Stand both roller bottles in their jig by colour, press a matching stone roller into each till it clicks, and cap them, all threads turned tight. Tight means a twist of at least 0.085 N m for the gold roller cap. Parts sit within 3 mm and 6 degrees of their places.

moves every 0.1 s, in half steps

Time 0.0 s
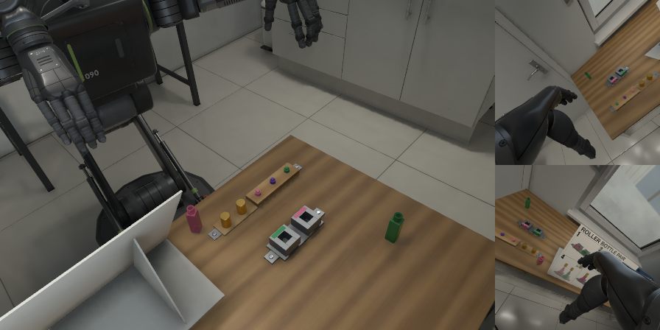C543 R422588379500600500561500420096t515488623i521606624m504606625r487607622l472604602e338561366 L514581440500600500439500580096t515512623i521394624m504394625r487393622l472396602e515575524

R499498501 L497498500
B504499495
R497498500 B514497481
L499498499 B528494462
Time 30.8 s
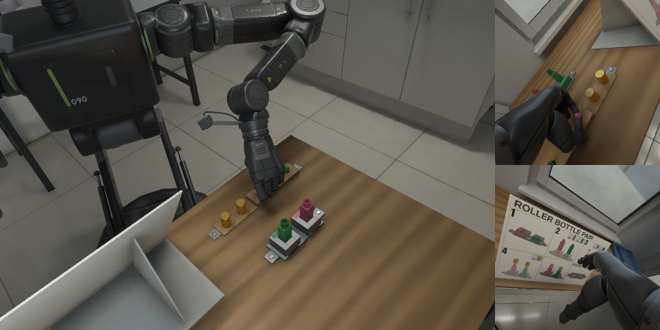C543 R400588343500600500536500407096t515488623i521606624m504606625r487607622l472604602e315561354 L495653391500600500475500597002t518466606i519442607m507456570r490459562l479461556e529592483

L545424464i500505498m500500497r500500497l500500498
L565428446t500498499i500503499m500500497r500500497l500500498
L578440437t499499500m500500497r500499498l500499498
L578454437t499498500m500499498l500499499
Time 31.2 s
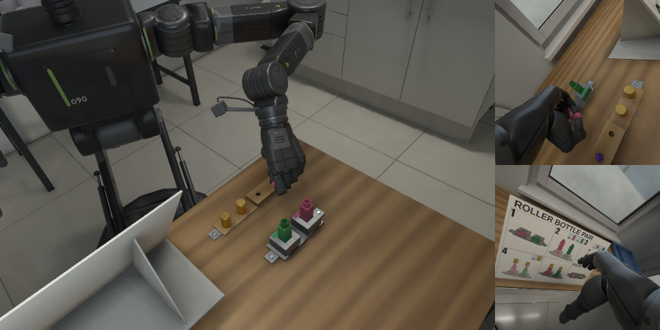C543 R400588343500600500536500407096t515488623i521606624m504606625r487607622l472604602e315561354 L507639381500600500475500597002t518466606i518442607m507456566r490459558l479460553e529590479

L570466442t500497499e505496461
L556480454i501504498m500499499r499499499
L540494468t501496498i501505498m500500498l500499499
L519504484t500495498m500500498r500499498
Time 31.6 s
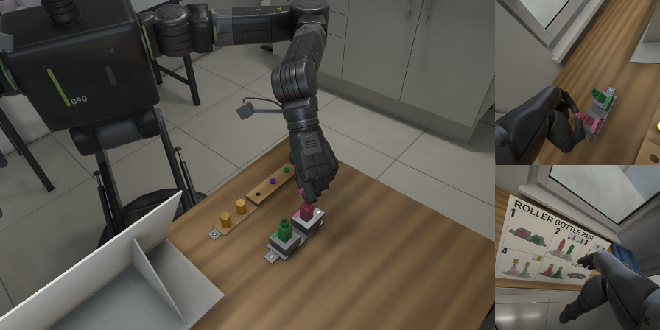C543 R400588343500600500536500407096t515488623i521606624m504606625r487607622l472604602e315561354 L518635372500600500475500597003t518466606i518442607m507455565r490458558l479459553e530590473

L507504492t500496498l500499499
Lt500498499i500503499
Li500502499m500500501r500500501l500501501
Lm500500502r500500502
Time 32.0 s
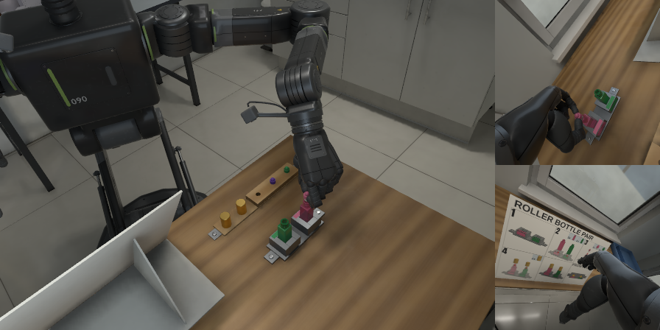C543 R400588343500600500536500407096t515488623i521606624m504606625r487607622l472604602e315561354 L520636371500600500475500597003t518466606i518442608m507455564r490458557l478458552e530590472

Lm500500503l501501502
hold
hold
L499498502496500500500
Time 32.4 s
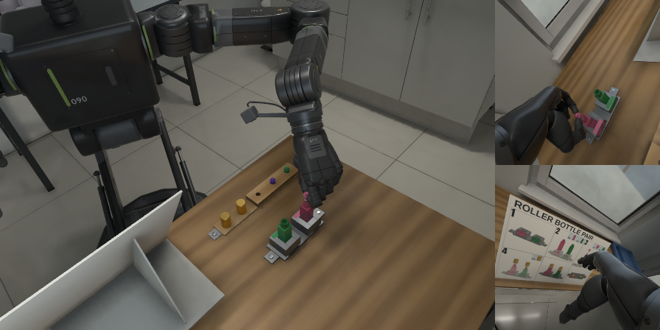C543 R400588343500600500536500407096t515488623i521606624m504606625r487607622l472604602e315561354 L520636371500600500475500597003t518466606i518442608m507455566r490458558l479459553e530590472

L501498503491500499500
L501498503491500499500
L498500503
L497504501i501503498r500501501
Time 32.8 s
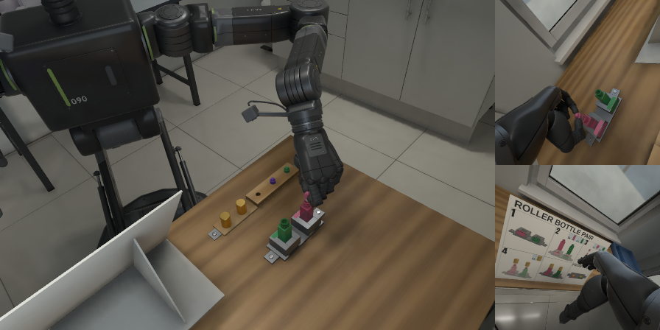C543 R400588343500600500536500407096t515488623i521606624m504606625r487607622l472604602e315561354 L521636371500600495475505597003t518466606i518442608m507455566r490458559l479459553e530590474

L497506501
L497504501
L497502501
L499504502
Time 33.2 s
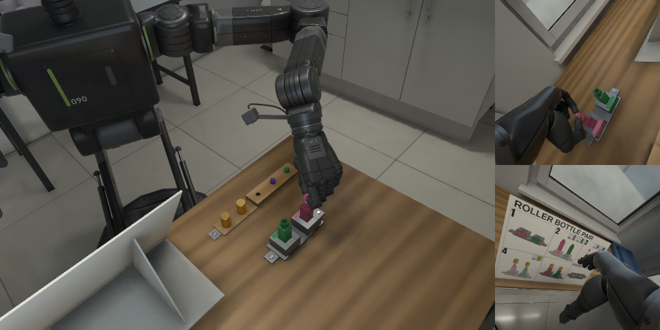C543 R400588343500600500536500407096t515488623i521606624m504606625r487607622l472604602e315561354 L521638371500600495475505597003t518466606i519442607m507455566r490459559l479459554e530590474

L499504502
L499504502
L497500501
hold
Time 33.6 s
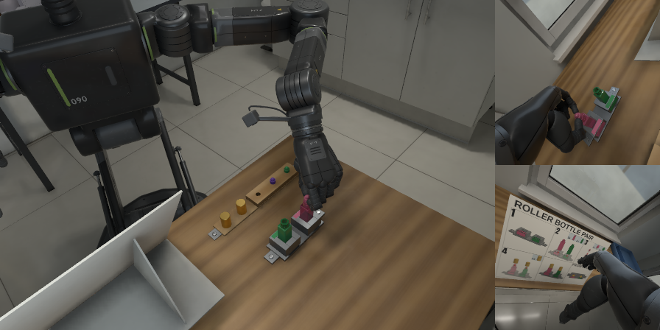C543 R400588343500600500536500407096t515488623i521606624m504606625r487607622l472604602e315561354 L521639371500600495475505597003t518466606i519442607m507455566r490459559l479459554e530591474

hold
Lt500499500i500502500
Lt501500500i500501500
Lt500501500i500499500
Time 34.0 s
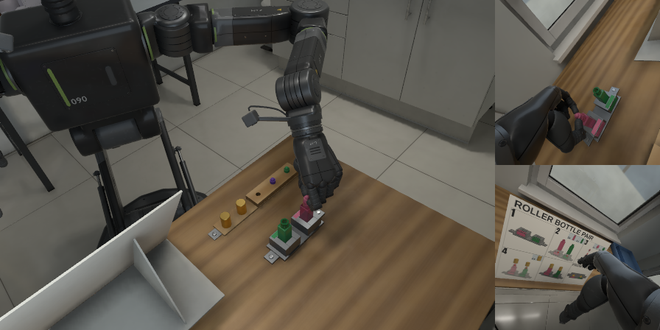C543 R400588343500600500536500407096t515488623i521606624m504606625r487607622l472604602e315561354 L521639371500600495475505597003t518467606i519441608m507455566r490459559l479459554e530591474

Lt500502500i500498499
Lt500503499i500498499
Lt500503500i500497500
Lt499504500i499494500m500501503r500500502l500500502
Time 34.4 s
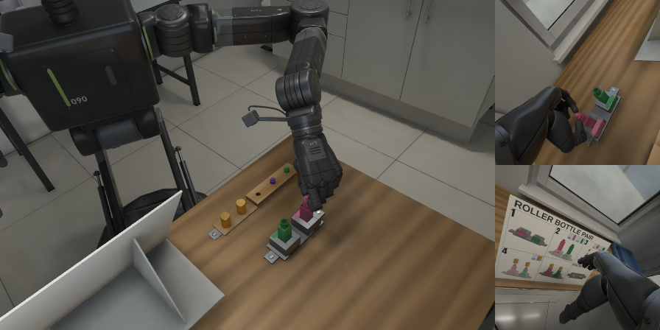C543 R400588343500600500536500407096t515488623i521606624m504606625r487607622l472604602e315561354 L521639371500600495475505597008t518470606i519438607m507455567r490459560l479459554e530591474

Lm500501505r500501504
Li499497500m500500505r500501505
Lm500500504r500501503l500500502
L499492502r500500502
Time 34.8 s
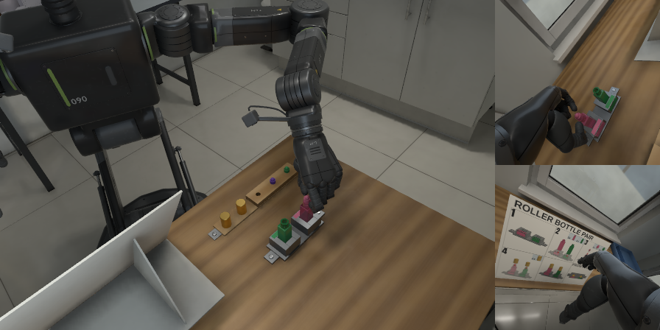C543 R400588343500600500536500407096t515488623i521606624m504606625r487607622l472604602e315561354 L521639371500600495475505597013t517473606i517434607m507456572r490460564l479460556e530591474

L499482502m500500502r500500502l500500502
L498474499503500499500
L498476496507500500500
L498482487509500501500l500501501
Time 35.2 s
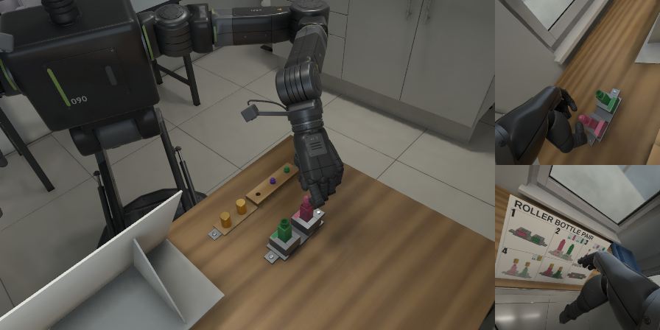C543 R400588343500600500536500407096t515488623i521606624m504606625r487607622l472604602e315561354 L521635370500600498475502597013t517473606i517434607m507456574r490460566l478460558e530590473

L503490476l500501502
L503496472l500501501
L501502479
L499506490
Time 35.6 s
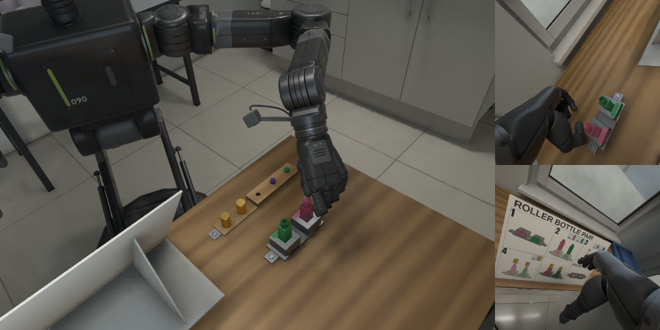C543 R400588343500600500536500407096t515488623i521606624m504606625r487607622l472604602e315561354 L521635366500600500475500597013t517473606i517434607m507456574r490460566l478461559e530591467

L499510497
L497514501
L499520502
L499526502
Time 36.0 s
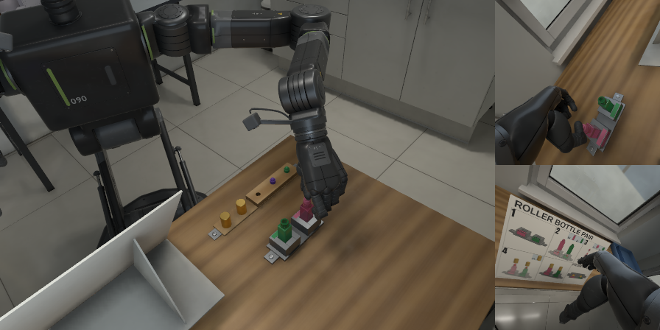C543 R399588343500600500536500407096t515488623i521606624m504606625r487607622l472604602e315561354 L521636365500600499475501597011t517471604i517434607m507456574r490460566l478461559e530592467

L499530502
L499530502t501502504
Lt501503505
L502520501t502504506
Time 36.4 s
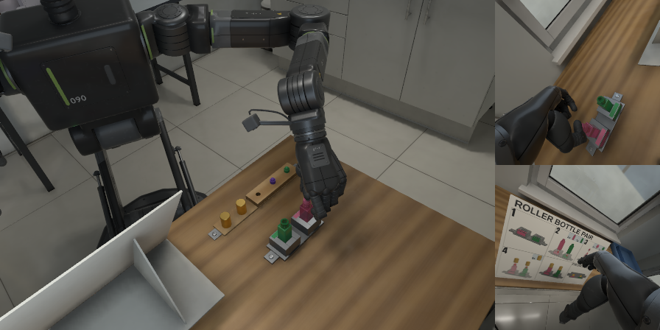C543 R399588344500600500536500407096t515488623i521606624m504606625r487607622l472604602e315561354 L521637365500600499475501597010t517470602i517434607m507456574r490460566l478461559e530592466

L502506501t502505507
L502492501
L501482503t501505506
L498480503
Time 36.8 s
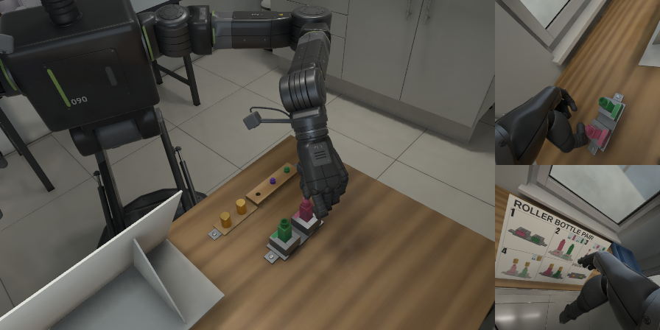C543 R400588343500600500536500407096t515488623i521606624m504606625r487607622l472604602e315562354 L521635365500600500475500597015t518475609i517434607m507456574r490460566l478461559e530592466

L498482503t500500501
Lt499497497
hold
hold
L495486520t500499499
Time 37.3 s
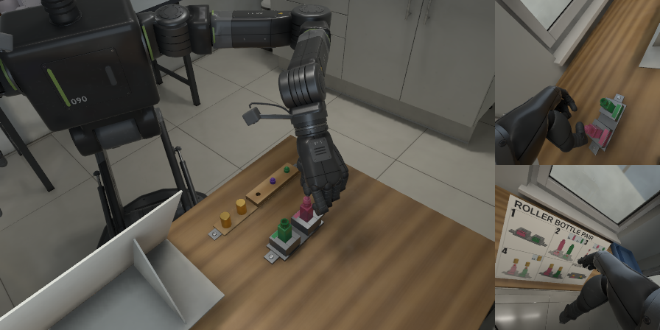C543 R400588343500600500536500407096t515488623i521606624m504606625r487607622l472604602e315561354 L521633365500600500475500597013t517473607i517434607m507456574r490460566l478461559e530591467

L489478545
L483484574
L479504597
L477522608
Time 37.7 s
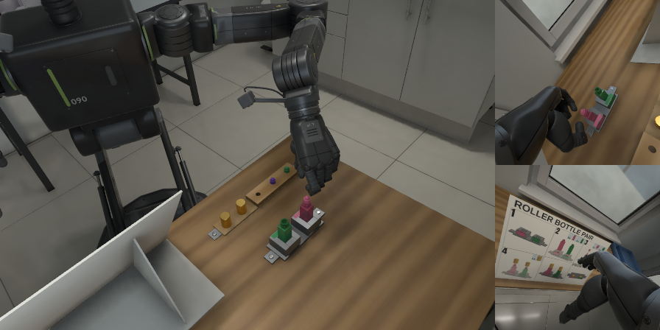C543 R400588343500600500536500407096t515488623i521606624m504606625r487607622l472604602e315561354 L519631375500600499475501597012t517472607i517434607m507456574r490460566l478461559e529589479

L477534608
L477542603
L477548599
L480550584502502501500e466478575
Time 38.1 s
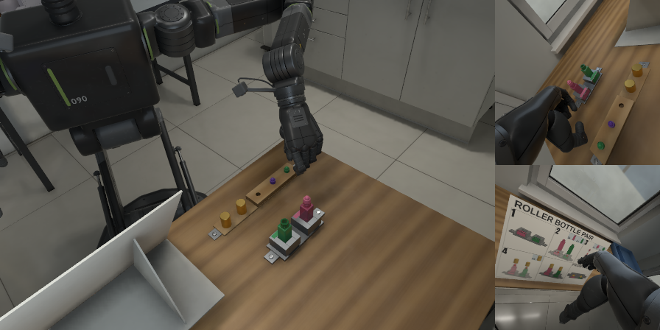C543 R400588343500600500536500407096t515488623i521606624m504606625r487607622l472604602e315561354 L515640399500600499475501597012t517472607i517434607m507456574r490460566l478461559e523583500

L483550567e471488555
L488540542e482492529
L493530524
L497518510
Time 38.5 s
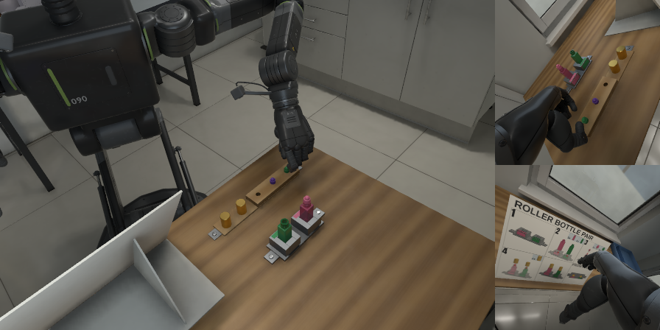C543 R400588343500600500536500407096t515488623i521606624m504606625r487607622l472604602e315561354 L512649409500600500475500597012t517472607i517434607m507456574r490460566l478461559e519581508

hold
L500500500
hold
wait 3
L498510499
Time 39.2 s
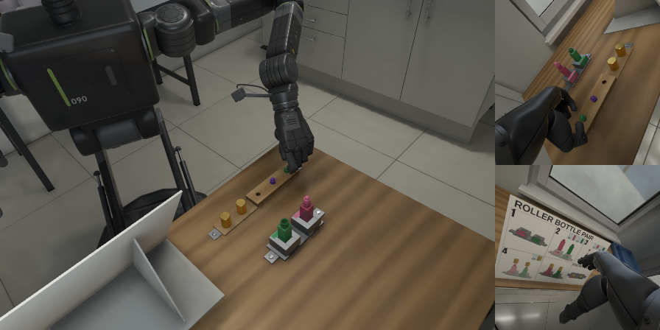C543 R400588343500600500536500407096t515488623i521606624m504606625r487607622l472604602e315561354 L512650409500600500475500597012t517472607i517434607m507456574r490460566l478461559e519581508

L497520501
L499524502
L499520502
L498514499
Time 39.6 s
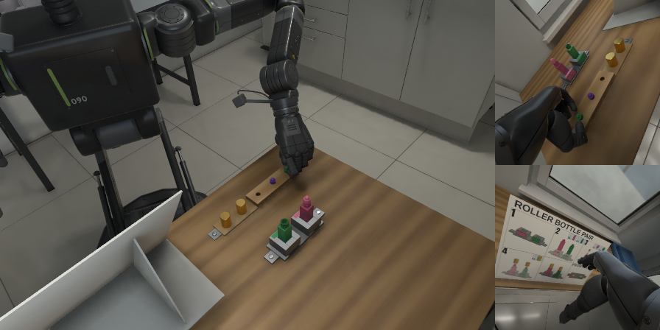C543 R400588343500600500536500407096t515488623i521606624m504606625r487607622l472604602e315561354 L513654409500600500475500597012t517472607i517434607m507456574r490460566l478461559e520581507

L497508501
hold
L499500502
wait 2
L499500502501498498500t500496500i500504501
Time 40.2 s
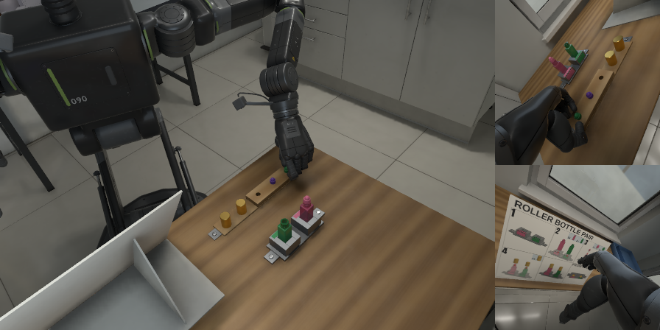C543 R399588343500600500536500407096t515488623i521606624m504606625r487607622l472604602e315561354 L513655409500600500475500597012t517472606i517434607m507456574r490460566l478461559e520581506

hold
Lt500496500i500504501
Li501505500
Lt500498500
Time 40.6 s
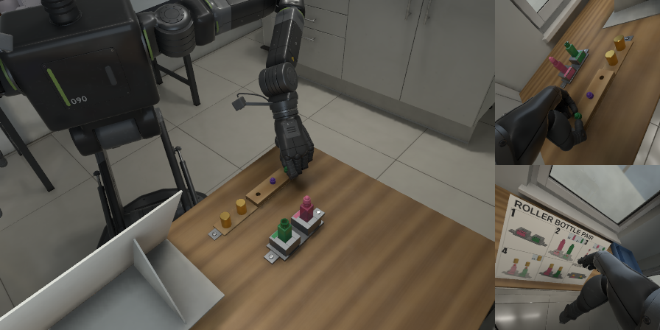C543 R400588343500600500536500407096t515488623i521606624m504606625r487607622l472604602e315561354 L513655409500600500475500597005t517468606i518439607m507456574r490460566l478461559e520581506

Lt500498500i500505500
Lt500499500i499500500
Lt500500499i500501499r500500499
Lt501497498i501503498m500500497r500500497l501500498
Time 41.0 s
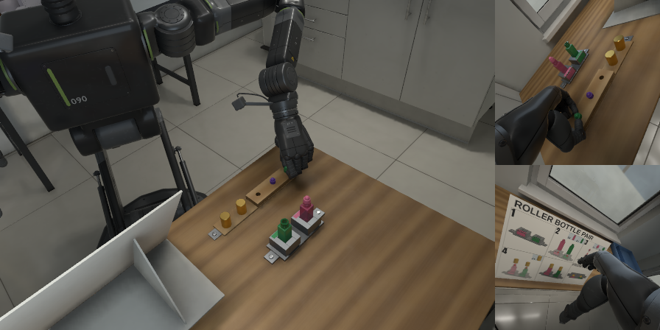C543 R399588343500600500536500407096t515488623i521606624m504606625r487607622l472604602e315561354 L513655409500600500475500597003t517467606i518441607m507456574r490460566l478461559e520581506

Lt501496498i501505498
L498486496m500500497r500500497l501499497
L497464489500498500500t500495498i501506498m500500497r500500497
L495444466500494500500m500500497l500500498
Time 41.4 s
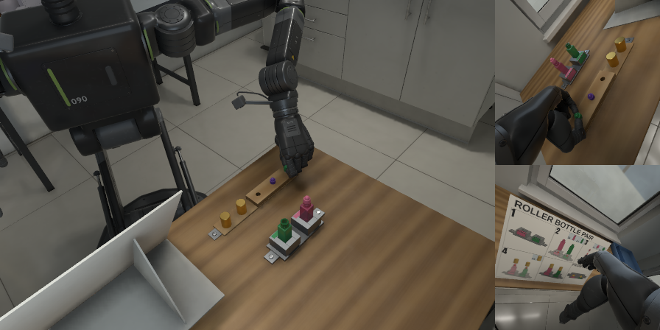C543 R400588343500600500536500407096t515488623i521606624m504606625r487607622l472604602e315561354 L513654409500600500474500597002t518466606i519442607m507456571r491460563l479460556e520581506

L492436439500490500500t500497499i500504499m500500497r499500497l500500498
L490436417500488500500t500499500i500502500m500500497l500500498
L490440405500486500500m500500497r500499498l500499498
L490444400500486500500i501503499m500500499
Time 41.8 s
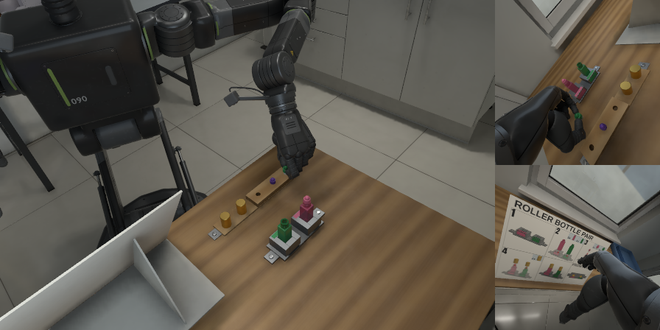C543 R400588343500600500536500407096t515488623i521606624m504606625r487607622l472604602e315561354 L511641394500600500466500594003t518466606i518442608m507456566r490460559l479460554e527586492

L490446398500486500500t500498499
L488452397498486499500e516512377
L487462394498486499500
L489478399498486499500i500503498l500500501
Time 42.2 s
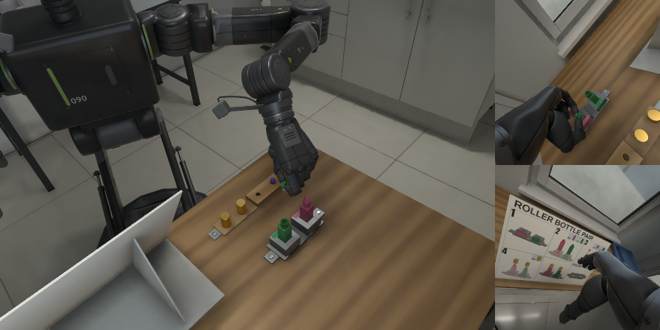C543 R400588343500600500536500407096t515488623i521606624m504606625r487607622l472604602e315561354 L510632373500600500458500591003t518466606i519442608m507456566r490459559l479459553e530589468

L490500412500488500500
L494514438498490499500t500497499i500504498r499499500
L495524469498494499500t500497498i501504498m500500499r499499499l500500499
L496520491498496499500t500496498i501505498m500499498r500499498l500499498
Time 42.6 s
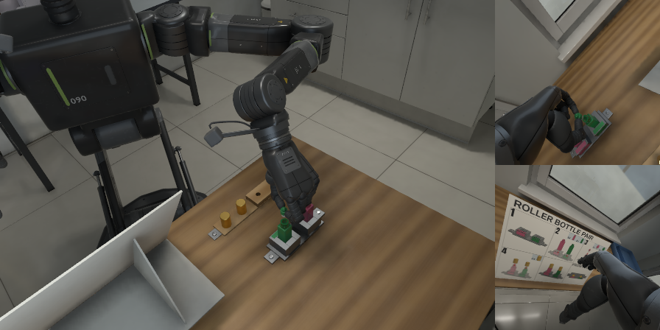C543 R400588343500600500536500407096t515488623i521606624m504606625r487607622l472604602e315561354 L508634359500600500451500587002t518466606i518442608m507456566r490458559l478459554e529592453

L498512499t500498499i500503499
Lm499500500r500499500l501500500
Lm500501502r500500501
Lr500500502l501501501
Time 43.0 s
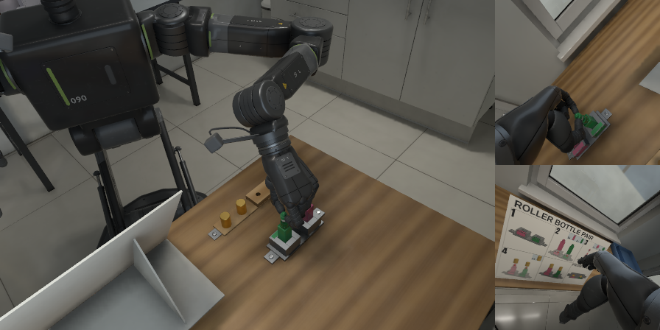C543 R399588343500600500536500407096t515488623i521606624m504606625r487607622l472604602e315561354 L508636359500600500451500587002t518466606i518442608m506456565r490458558l479459553e529593453

Ll500501501
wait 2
L499498502
hold
L499500502
hold
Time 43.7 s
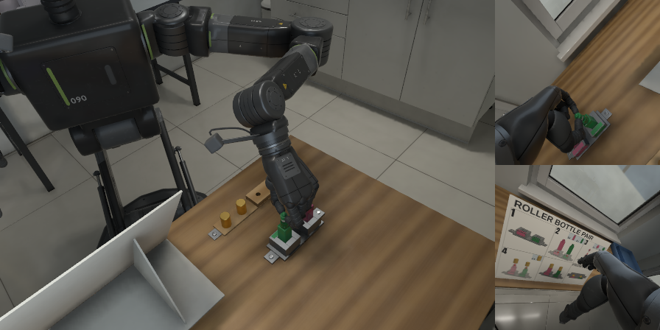C543 R400588343500600500536500407096t515488623i521606624m504606625r487607622l472604602e315561354 L508636359500600500451500587002t518466606i518442608m507456566r490458559l478460554e529593453

L499498502
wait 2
L499498502497500498500
L500498504489500498500
L500500504489500498500
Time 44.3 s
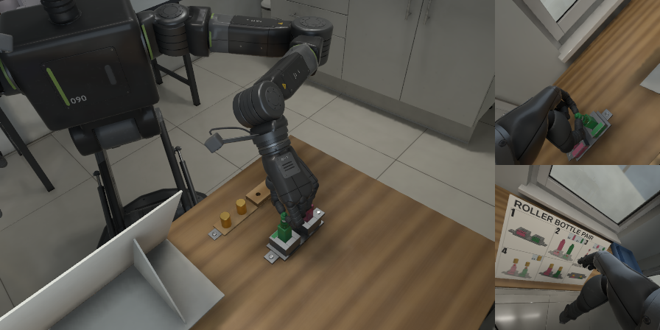C543 R399588343500600500536500407096t515488623i521606624m504606625r487607622l472604602e315561354 L509636359501600496451504587002t518466606i518442608m507456566r490458559l478460554e529593454

L498500503
L497504501498500499500
L497504501
L497504501
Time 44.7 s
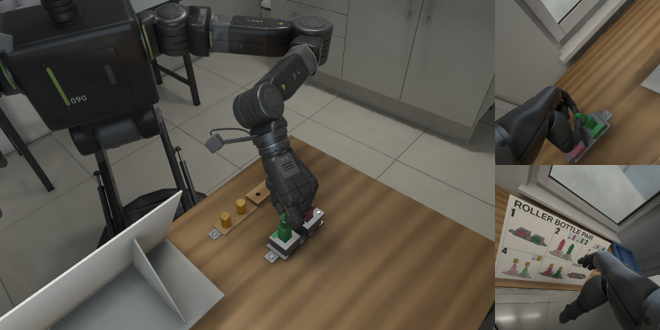C543 R400588343500600500536500407096t515488623i521606624m504606625r487607622l472604602e315561354 L508637359501600494451505587002t518466606i518442608m507456566r490458559l478460554e529594456

L499504502
L499504502
L499504502
L499502502
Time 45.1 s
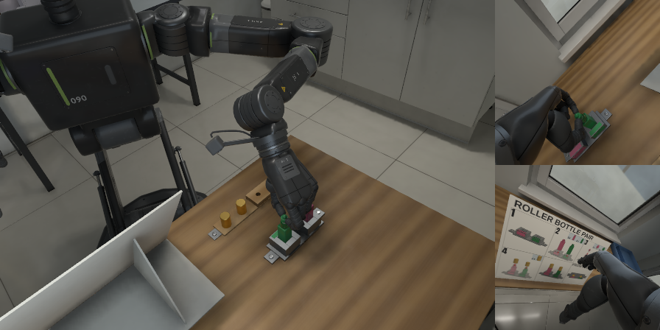C543 R400588343500600500536500407096t515488623i521606624m504606625r487607622l472604602e315561354 L508639359501600494451505587002t518466606i518442608m507456566r490458559l478460554e529594456

hold
hold
Lt500499500
Lt500499500i500501499
Lt500501500i500499500
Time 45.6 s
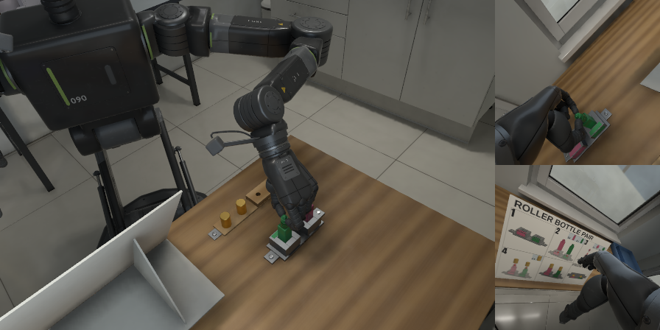C543 R400588343500600500536500407096t515488623i521606624m504606625r487607622l472604602e315561354 L508639359501600494451505587003t518467607i518442608m507456566r490458559l478460554e529595456

hold
Lt500502500i500498500
L497498501t500503500i500497500
Lt500506500i499493500m500500501r500500501l500500501
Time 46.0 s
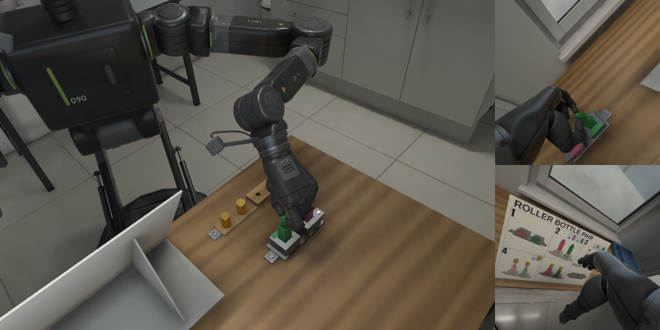C543 R400588343500600500536500407096t515488623i521606624m504606625r487607622l472604602e315561354 L509639359501600494451506587006t518469607i518439608m507456566r490458559l478460554e529595456

Lt500504500m500500504r500500502l500501502
Lt500502500m500500506r500500503l501502503
Lm499500505l501501503
L499496502m499500504r500500502l501501502
